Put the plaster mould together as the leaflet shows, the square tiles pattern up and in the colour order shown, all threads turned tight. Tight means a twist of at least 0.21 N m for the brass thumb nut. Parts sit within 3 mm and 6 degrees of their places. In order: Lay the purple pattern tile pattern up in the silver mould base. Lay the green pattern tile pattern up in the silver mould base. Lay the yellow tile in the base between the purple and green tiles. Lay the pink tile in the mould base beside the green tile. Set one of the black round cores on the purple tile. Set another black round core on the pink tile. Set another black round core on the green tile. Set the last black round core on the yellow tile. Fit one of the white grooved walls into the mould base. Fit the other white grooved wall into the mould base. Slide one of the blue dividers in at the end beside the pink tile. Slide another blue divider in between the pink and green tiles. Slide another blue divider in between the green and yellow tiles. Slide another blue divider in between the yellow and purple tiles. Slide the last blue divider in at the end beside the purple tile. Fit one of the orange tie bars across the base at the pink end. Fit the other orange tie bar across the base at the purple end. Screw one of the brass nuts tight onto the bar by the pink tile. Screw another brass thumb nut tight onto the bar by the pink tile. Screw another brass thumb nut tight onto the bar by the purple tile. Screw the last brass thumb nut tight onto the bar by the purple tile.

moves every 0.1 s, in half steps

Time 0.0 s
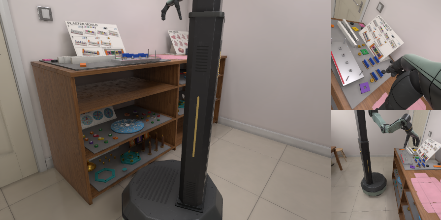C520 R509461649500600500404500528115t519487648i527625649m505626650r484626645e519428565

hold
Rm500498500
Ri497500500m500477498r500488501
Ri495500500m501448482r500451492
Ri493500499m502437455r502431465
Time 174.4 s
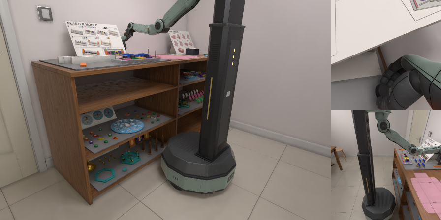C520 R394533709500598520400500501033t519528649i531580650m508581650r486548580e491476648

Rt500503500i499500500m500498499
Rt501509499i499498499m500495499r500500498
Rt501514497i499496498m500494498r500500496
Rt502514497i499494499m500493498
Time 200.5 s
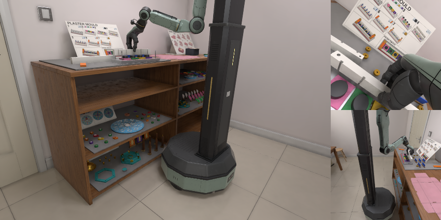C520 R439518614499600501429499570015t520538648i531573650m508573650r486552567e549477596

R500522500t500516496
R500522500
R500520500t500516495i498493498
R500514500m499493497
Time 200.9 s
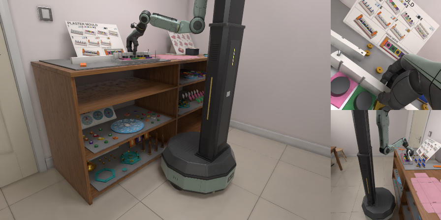C520 R439523614499600501429499570016t520538649i531573650m508573650r486552567e550477596

R500508500
Rt501515496
hold
hold
R500498500
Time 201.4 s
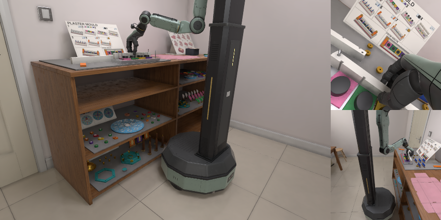C520 R439524614499600501429498570016t519538649i530573650m508573650r486552567e550477596

hold
hold
hold
hold
hold
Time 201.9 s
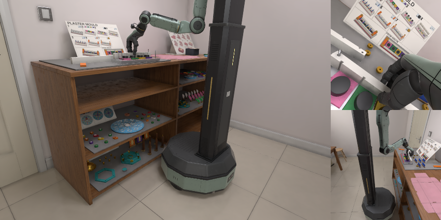C520 R439524614499600501429499570016t519538649i530573650m508573650r486552567e550477596

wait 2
R500500500t500510497i500495498m500495498
Rt500503499i500498499m500498499
Rt500499500i500501500m500501500
hold
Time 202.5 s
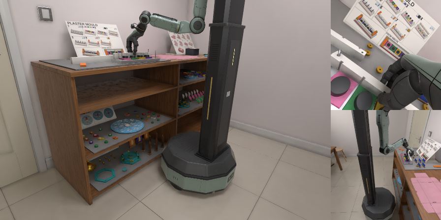C520 R439524614499600501429498570019t519537649i531574650m508574650r486552567e550477596

Ri500501500m500501500
Rt500499500i500501500m500501500
Rt500497500i500503500m500503500
Rt500493500i500507500m500507500r500498504
Ri500506500r500497507
Rt500497500i500503500r500497508
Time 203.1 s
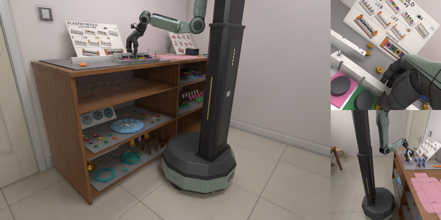C520 R439524614499600501429498570031t519531649i531581650m508581650r487549571e550477596

Rr500499507
Rr500500505
hold
R500502500
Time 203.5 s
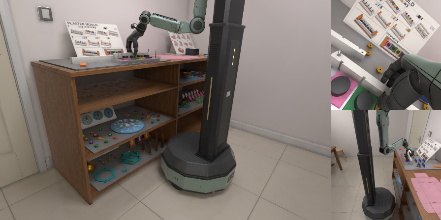C520 R439524614499600501429498570033t519530649i531581650m508582650r487548579e550477596

R500500500r500500501
R500490500
R500476500
R495458497
